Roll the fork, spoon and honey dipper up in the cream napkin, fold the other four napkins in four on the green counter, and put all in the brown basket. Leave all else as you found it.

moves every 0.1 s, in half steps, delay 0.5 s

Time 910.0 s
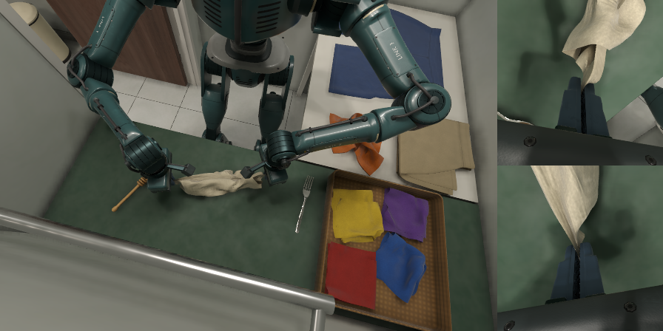C569 R445672300500600500509500400003e399624358 L519672304497600500475499597002e592599320

R512464500502500486500 L502510500500498498500
R512466500502500486500 L500508500
R514466500502500486500 L500508502500500498500
R516466498500500486500 L502508502
R518466498500500486500 L502508500
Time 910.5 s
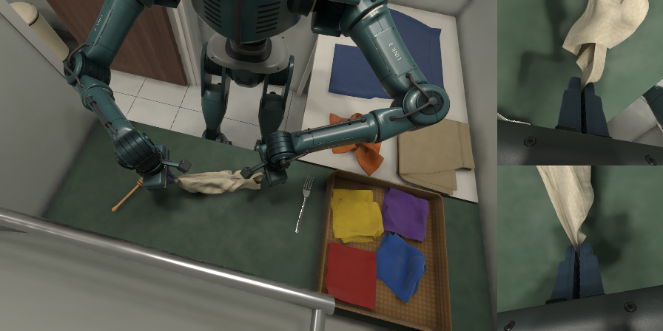C569 R447665299510600500509499400003e397623358 L520674304498600500475500597002e592599320

R520468500500500486500 L502508500
R520470500502500488500 L502508500
R522470500502500488500 L502508500
R524470502500500486500 L502508500
R528470504500500486500 L502506502
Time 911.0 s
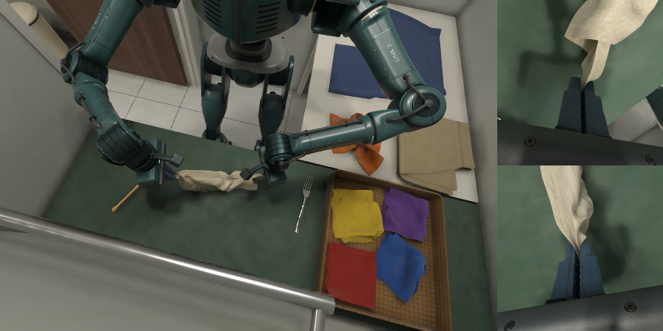C569 R451655299522597501509499400003e397621357 L520676305500600500474500597002e591600320

R530472502502500488500 L502506502
R528474502502500488500 L502506500
R524480502500500490500 L502506500
R518484502500500492500 L500504500
R514488500500500494500 L500502500
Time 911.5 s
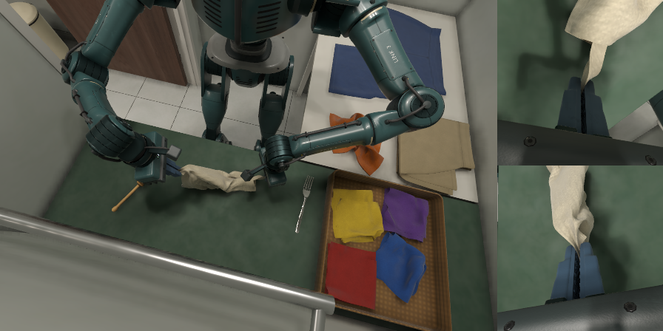C569 R457647300534594502508499400003e398621356 L521678305500600500474500597002e591601320

L500502500
R502498500
hold
hold
hold
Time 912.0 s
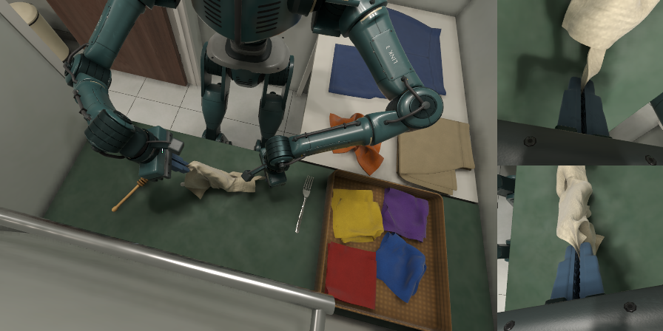C569 R463642300542591502508499400003e400621354 L521679305500600500474500597002e591602320

hold
hold
hold
hold
hold
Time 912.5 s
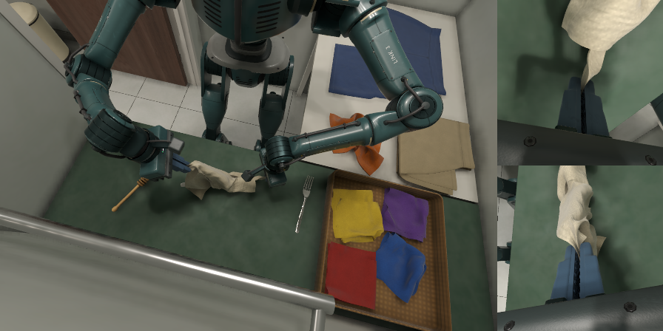C569 R463642300542591502508498400003e400621354 L521679305500600500474500597002e591602320

hold
hold
R508500494
R516500486500500502500
R526500476
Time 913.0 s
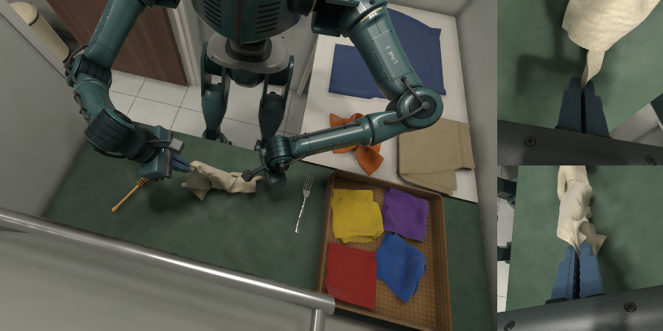C569 R463642300542591502508498400003e400621354 L521679305500600500474500597002e591602320

R532498470500500504500
R532500470
R532498470500500504500
R530500470
R530500470498500504500
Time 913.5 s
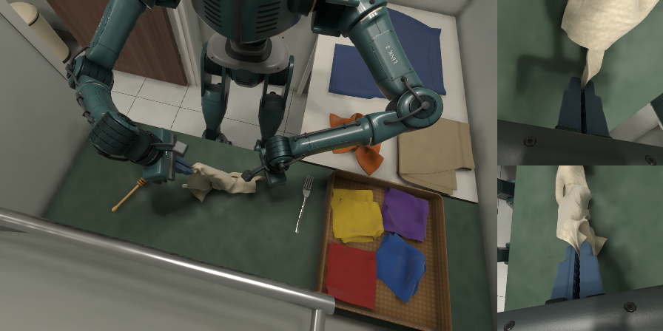C569 R467642297541591502508499400003e404620351 L521679305500600500474500597002e591602320

R528502470
R528504470498500502500
R526512472496502502500
R524516470
R524522470496500502500
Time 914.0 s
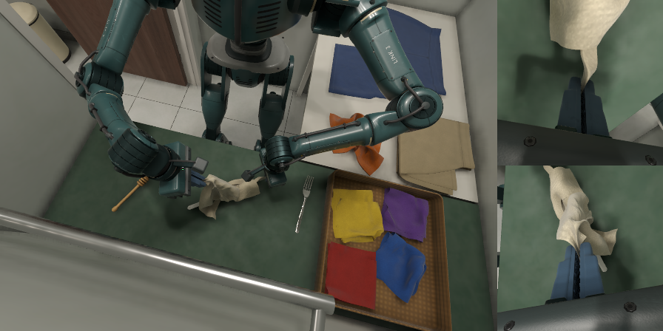C569 R475642289538593503509499400003e413617344 L521679305500600500474500597002e591602320

R524528470
R522532472496502502500
R522534472
R520538474
R520538474496500502500
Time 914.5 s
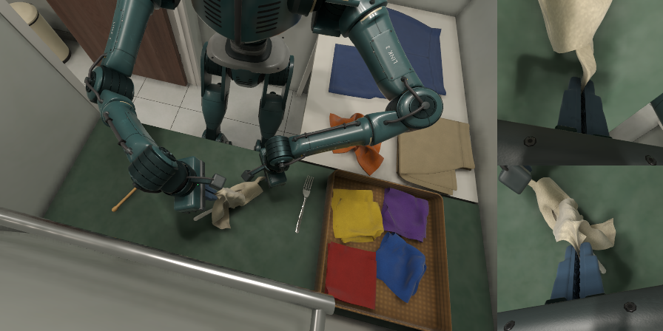C569 R482646280536593500508497400003e422615339 L521679305500600500474500597002e591602320

R518536476
R518536478496502502500
R518536480496502502500
R516536480496500502500
R514538480496500502500
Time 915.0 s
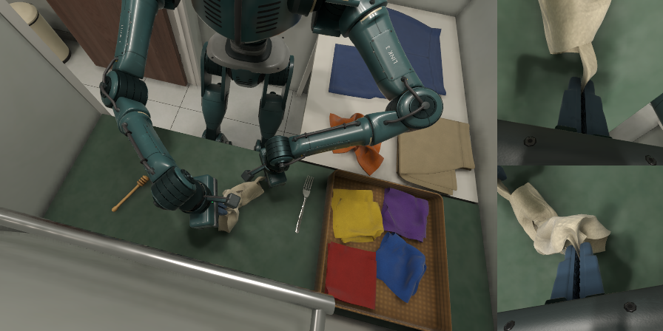C569 R488655273535594498508495400003e430615337 L521679305500600500474500597002e591602320

R514538482496502504500
R514540484496502504500
R512538484
R510536486498500502500
R510532488496500502500
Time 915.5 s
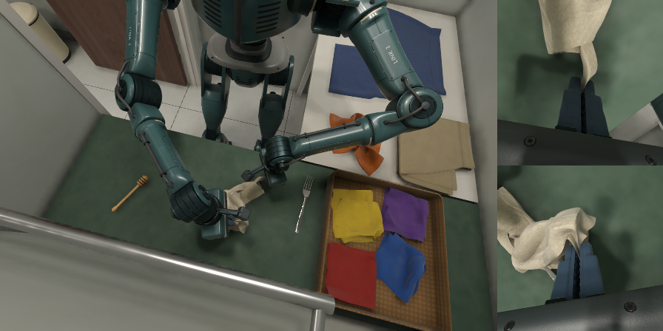C569 R493665267533594495508492401003e439615336 L521679305500600500474500597002e591602320

R506524492496500502500
R504518496
hold
hold
hold
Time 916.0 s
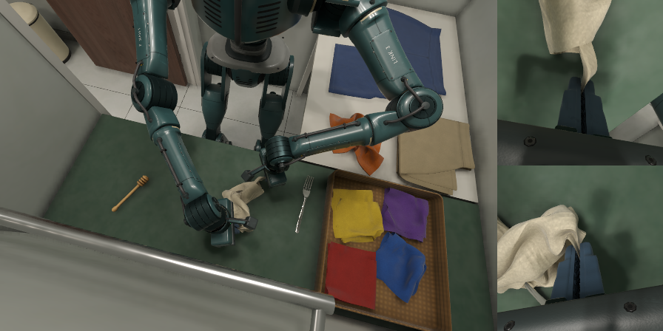C569 R496676264530595492507489401003e448614336 L521679305500600500474500597002e591602320

hold
R500502500500502502507
R500504498
R502504498500500500524
hold
R500498500500500502521
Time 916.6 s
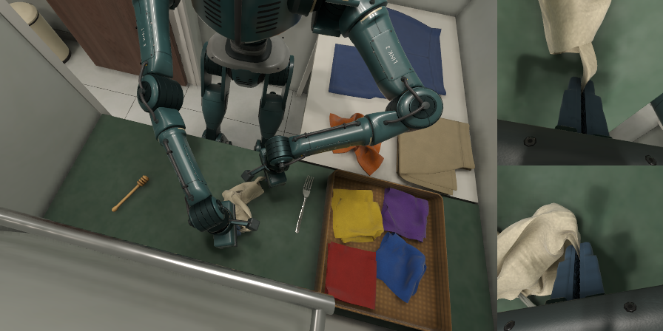C569 R496678263530595491507489401003e450614336 L521679305500600500474500597002e591602320

R494476500500498504500
R488454502500496506509
R478446506500494508500
R472448510500492510500
R464454516502490512500
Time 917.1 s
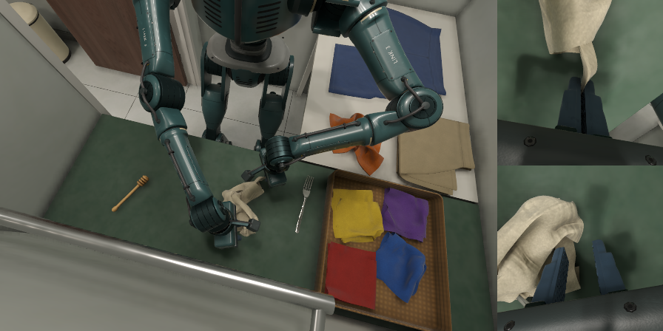C569 R497678263529595491507489401037e451614336 L521679305500600500474500597002e591602320

R458460522504490512500e454488498
R448466528504490512500
R442472533502490514504
R440478533502490514500
R440486531504490514500
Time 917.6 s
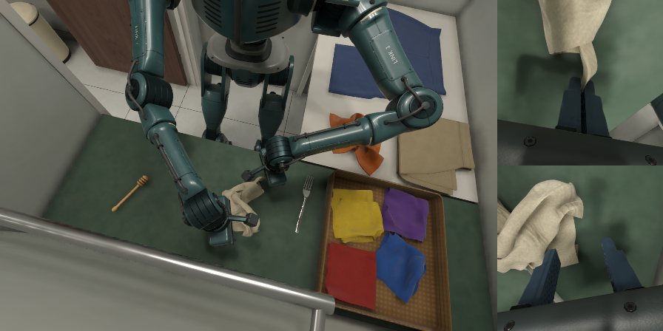C569 R490665265521597493514490402046e442612334 L521679305500600500474500597002e591602320

R440494529504490512500
R442500527504488512500
R446502524504488510500
R454504520504488508500
R464506514502492508500
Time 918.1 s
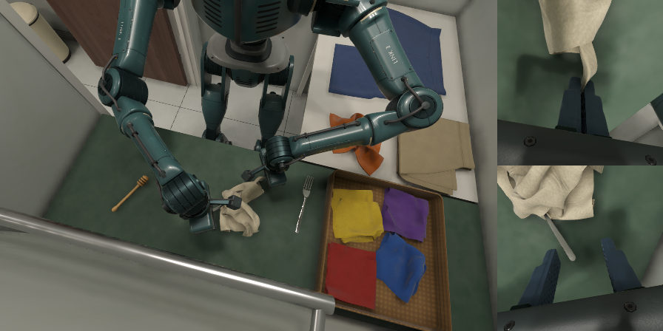C569 R475658273509599496524494403046e427611336 L521679305500600500474500597002e591602320

R476506508502494506500
R486502504
R496500502
hold
hold
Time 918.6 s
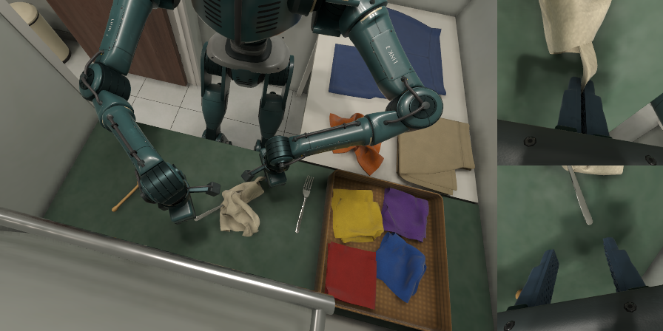C569 R461659279501600499534499406050e418612339 L521679305500600500474500597002e591602320

R510514498500498500497
R520530498500496500493
R532546496500494500500
R536556494498494500495
R534558496498492500500
R528554498500492500497
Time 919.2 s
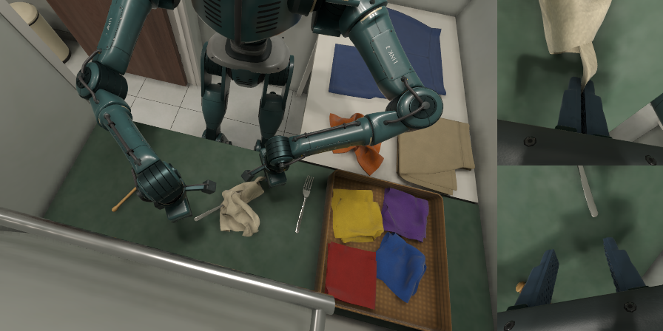C569 R460659279499600500536500407050e418613340 L521679305500600500474500597002e591602320

R518548498500494498500
R512544498
R506540498
R506536500
R502530500
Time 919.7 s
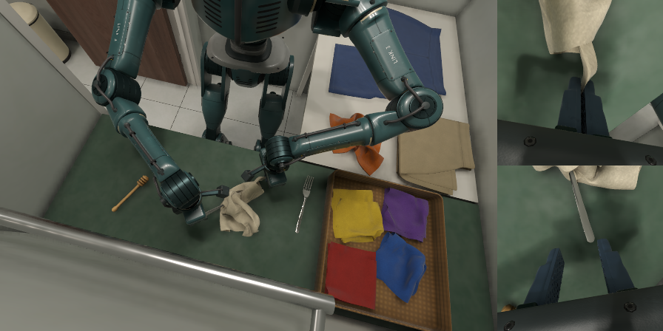C569 R468673278499600500542500409035e426617339 L521679305500600500474500597002e591602320

R502524498500500500497
R502516500
R502510500
R500506500
hold
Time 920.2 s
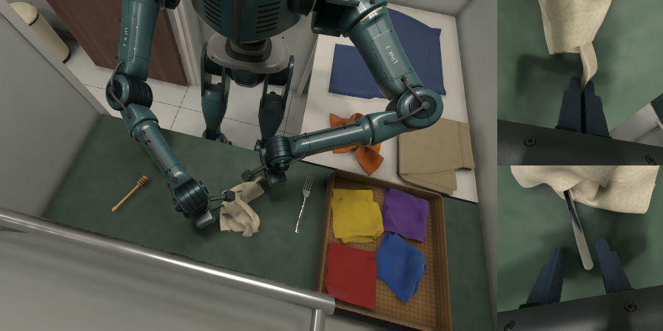C569 R471684278500600500543500410035e430621340 L521679305500600500474500597002e591602320

hold
hold
hold
hold
R498498500500500500468
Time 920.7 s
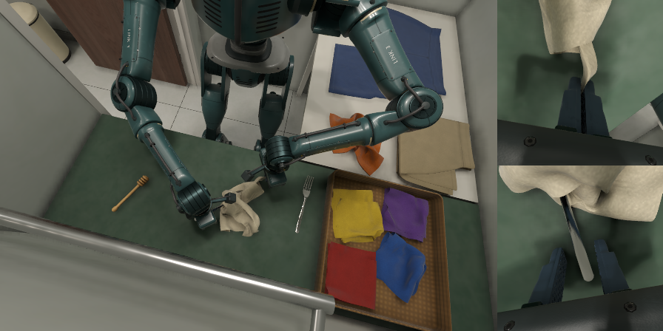C569 R471687278500600500543500410032e431622340 L521679305500600500474500597002e591602320

hold
R500500500
hold
hold
hold
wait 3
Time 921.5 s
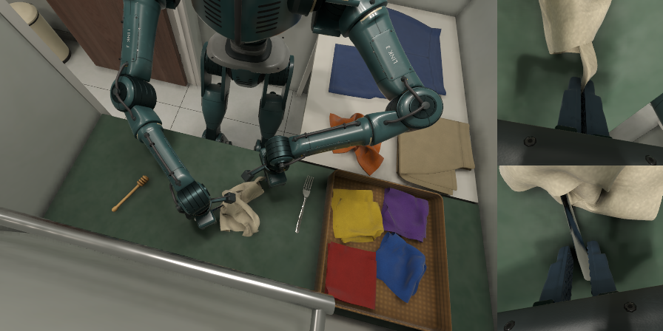C569 R471687278500600500543500410011e431622340 L521679305500600500474500597002e591602320

hold
hold
hold
R500502500500500502510
R500500500500498502528
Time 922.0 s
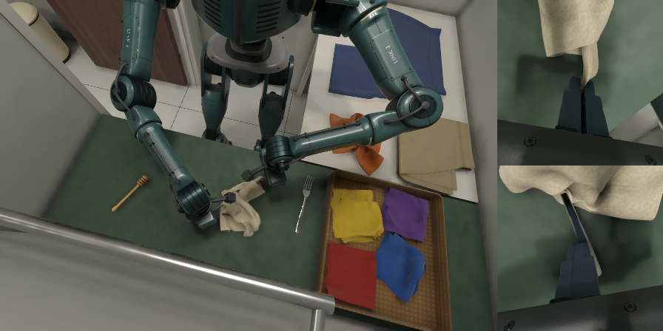C569 R471687278500600500543500410000e431622340 L521679305500600500474500597002e591602320

R500498500
R500498500498500500519
R506498502
R512500506500500500500
R518500508
R520502510
R520502508
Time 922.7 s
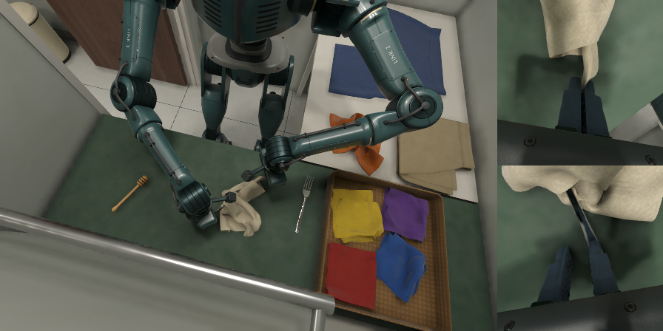C569 R471687278500600500544500410029e431622340 L521679305500600500474500597002e591602320

R516504506
hold
hold
R500502502
hold
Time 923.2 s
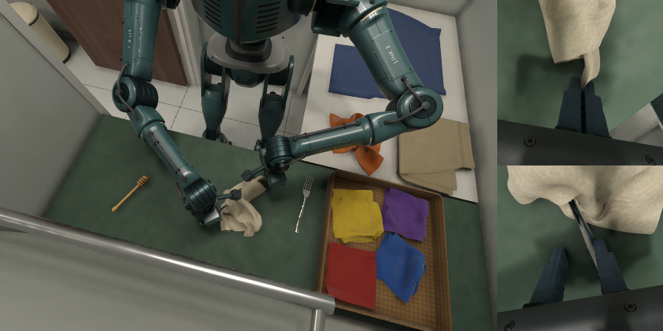C569 R475687280500600499544500410030e432622340 L521679305500600500474500597002e591602320

hold
hold
R500504502
R500506500
R500508500
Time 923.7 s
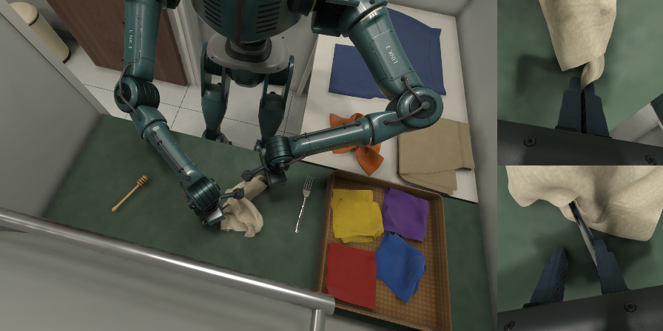C569 R476687280500600499544500410030e432623340 L521679305500600500474500597002e591602320

R500500500
hold
hold
hold
hold
hold
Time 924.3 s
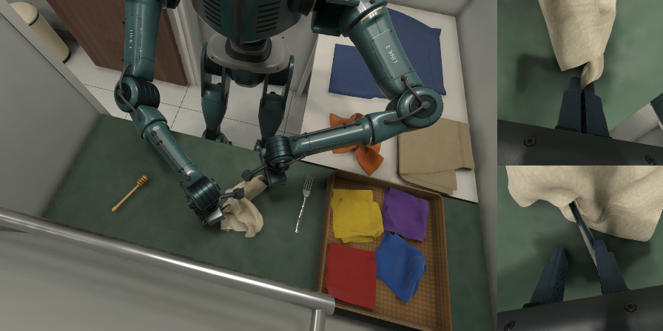C569 R476687281500600499544500410030e433623340 L521679305500600500474500597002e591602320

R500500500500500500470
hold
hold
hold
hold
R500502502
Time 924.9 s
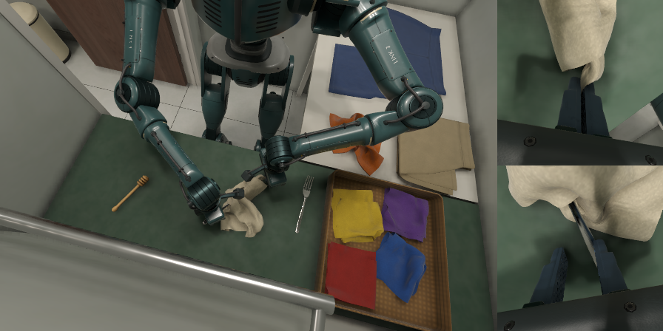C569 R477687281500600500544500410030e433623340 L521679305500600500474500597002e591602320

hold
hold
R500502500
hold
hold
